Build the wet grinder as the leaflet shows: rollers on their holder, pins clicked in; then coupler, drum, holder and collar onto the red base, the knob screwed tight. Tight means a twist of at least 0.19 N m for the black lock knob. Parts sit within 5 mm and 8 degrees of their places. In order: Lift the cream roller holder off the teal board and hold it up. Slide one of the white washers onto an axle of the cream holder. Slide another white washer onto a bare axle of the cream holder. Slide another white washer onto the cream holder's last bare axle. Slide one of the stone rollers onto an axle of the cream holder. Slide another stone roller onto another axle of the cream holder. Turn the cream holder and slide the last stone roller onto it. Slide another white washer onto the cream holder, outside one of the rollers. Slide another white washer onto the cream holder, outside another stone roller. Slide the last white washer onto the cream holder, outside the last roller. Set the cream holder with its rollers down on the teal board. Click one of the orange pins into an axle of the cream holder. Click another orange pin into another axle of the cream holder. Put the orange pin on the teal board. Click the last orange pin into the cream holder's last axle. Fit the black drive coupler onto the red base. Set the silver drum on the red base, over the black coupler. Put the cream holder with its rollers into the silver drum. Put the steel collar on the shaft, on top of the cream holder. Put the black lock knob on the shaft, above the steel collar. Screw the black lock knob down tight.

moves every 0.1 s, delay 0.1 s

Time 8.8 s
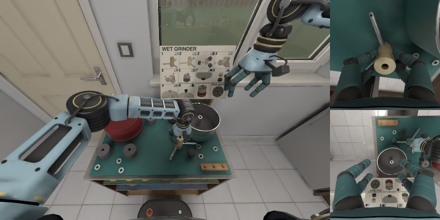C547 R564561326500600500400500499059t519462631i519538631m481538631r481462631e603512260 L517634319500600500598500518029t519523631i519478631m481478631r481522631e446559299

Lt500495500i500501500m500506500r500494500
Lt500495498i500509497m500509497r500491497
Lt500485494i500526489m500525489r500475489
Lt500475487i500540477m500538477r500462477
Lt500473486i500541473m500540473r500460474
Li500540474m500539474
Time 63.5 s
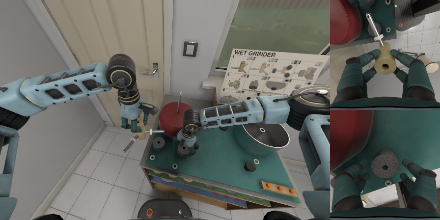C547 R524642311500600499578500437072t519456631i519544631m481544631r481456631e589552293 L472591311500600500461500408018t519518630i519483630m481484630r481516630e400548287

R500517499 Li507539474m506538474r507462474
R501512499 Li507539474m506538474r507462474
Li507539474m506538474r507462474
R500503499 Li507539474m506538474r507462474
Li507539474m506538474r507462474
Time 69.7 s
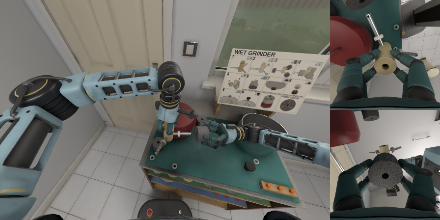C547 R540608311400500499501483401050t519468630i519534631m481535631r481467631e621565254 L502595311500600500461500408018t519518630i519483630m481484630r481516630e426547298

R485499498i502455481m502455481r502543482 Li507539474m507538473r507462474
R483499498i502455480m502455480r502543482 Li507539474m507538474r507462474
R483498498i502455480m502455480r502543482 Li507539474m507538474r507462474
R483498498i502455480m502455480r502543482e497500508 Li507539474m507538474r507462474
R480498499i502455480m502455480r502543482 Li507539474m507538473r507462474
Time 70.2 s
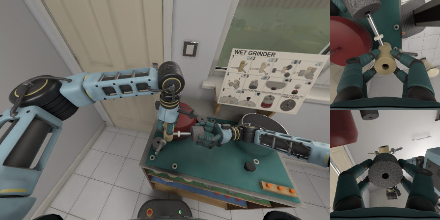C547 R534608311400500499501483401050t519468630i519534631m481535631r481467631e620566256 L502595311500600500461500408018t519518630i519483630m481484630r481516630e426547298

R475499499i502455480m502455480r502543482 Li507539474m507538473r507462474
R470499498500500500500i502455480m502455480r502543482 Li507539474m507538474r507462474
R468499498i502455480m502455480r502543482 Li507539474m507538474r507462474
R468499498i502455480m502455480r502543482 Li507539474m507538474r507462474
R471498498i502455480m502455480r502543482 Li507539474m507538473r507462474
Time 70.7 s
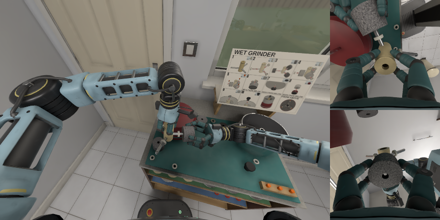C547 R522608311400500498502483401050t519468630i519534631m481535631r481467631e618568261 L502595311500600500461500408018t519518630i519483630m481484630r481516630e426547298

R477498498i502455480m502455480r502543482 Li507539474m507538473r507462474
R484498498i502455480m502455480r502543482 Li507539474m507538474r507462474
Ri502455480m502455480r502543482 Li507539474m507538474r507462474
Ri502455480m502455480r503543482 Li507539474m507538474r507462474
Ri502456480m502455480r503543482 Li507539474m507538473r507462474
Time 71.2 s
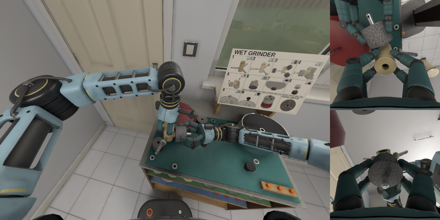C547 R517608311400500499501483401050t519468630i519534631m481535631r481467631e617569263 L502595311500600500461500408018t519518630i519483630m481484630r481516630e427547298

Ri503456480m503455480r503543482 Li507539474m507538473r507462474
Ri503456480m503455480r503543482 Li507539474m507538474r507462474
Rt499527492i502457482m502457482r502541483 Li507539474m507538474r507462474
Rt499514497i501478495m501478495r501521495 Li507539474m507538474r507462474
R499499498t500499500i500501500m500501500r500499500 Li507539474m507538473r507462474
Rt500498500i500502500m500502500r500498500 Li507539474m507538473r507462474
Rt500496500i500504500m500504500r500496500 Li507539474m507538474r507462474
Rt500490500i500509500m500509500r500491500 Li507539474m507538474r507462474
Rt499490500i500510500r500490500 Li507539474m507538473r507462474
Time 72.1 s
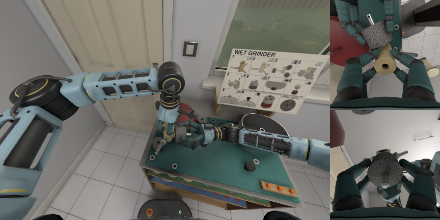C547 R516608311400500499501483401061t519461630i519539631m481539631r481462631e617569263 L502596311500600500461500408018t519518630i519483630m481484630r481516630e427547298

Rt499491500i500507500m500506500r500493500 Li507539474m507538473r507462474
Rt499497501i500502500m500502500r500497500 Li507539474m507538474r507462475
Rt500501501 Li507539474m507538474r507462475
Li507539474m507538474r507462475
Rt500502500 Li507539474m507538473r507462474
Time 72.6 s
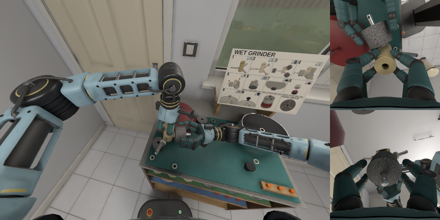C547 R517608311400500499501483401074t519455631i519545631m481544631r481456631e617569263 L502596311500600500461500408018t519518630i519483630m481484630r481516630e427547298

Li507539474m507538473r507462474
Li507539474m507538474r507462475
Li507539474m507538474r507462475
R505499499 Li507539474m507538474r507462475
R514499499 Li507539474m507538474r507462475
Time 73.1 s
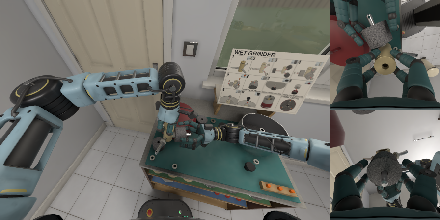C547 R517608311400500499501483401072t519456631i519545631m481544631r481456631e617569263 L502596311500600500461500408018t519518630i519483630m481484630r481516630e427547298

R529499499 Li507539474m507538474r507462475
R545499499500500499500 Li507539474m507538474r507462475
R547499499501500496500 L496497498500497499500i507539474m507538474r507462475
R538499500502499491500 L490497498500492499500i507539474m507538474r507462475
R517499501503498485500 L480496498500483500500i507539474m507538474r507462475
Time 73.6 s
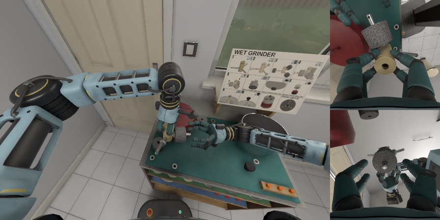C547 R530608311400502499501484401072t519456631i519544631m481544631r481456631e620567257 L501596311500600500462500407018t519518630i519483630m481484630r481516630e426547298

R496500502505498480500 L470495498500473500500i507539474m507538474r507462475
R480499503505498476500e500485506 L461494498500465499500i507539474m507538474r507462475
R473499503506498474500 L455492498500460499500i507539474m507538474r507462475
R470498504506498473500 L453492498500458499500i507539474m507538474r507462475
R469499504507498472500 L452493497500457500500i507539474m507538474r507462475
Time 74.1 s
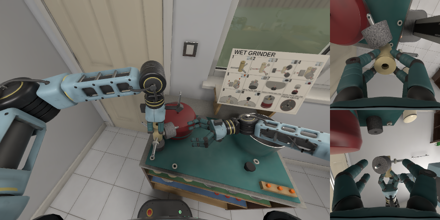C547 R528609312405531497500489401072t519456631i519544631m481544631r481456631e621561256 L488594311500600500503500400018t519518630i519483630m481484630r481516630e416547295

R469499504507498472500 L452493497500456500500i507539474m507538474r507462475
R469498504506497473500 L452493498500456500500i507539474m507538474r507462475
R468498504506497473500 L451493498500456500500i507539474m507538474r507462475
R468499504505496473500e467462545 L451494498500456500500i507539474m507538474r507462475
R468499503505496472500e458455546 L452494497500456500500i507539474m507538474r507462475
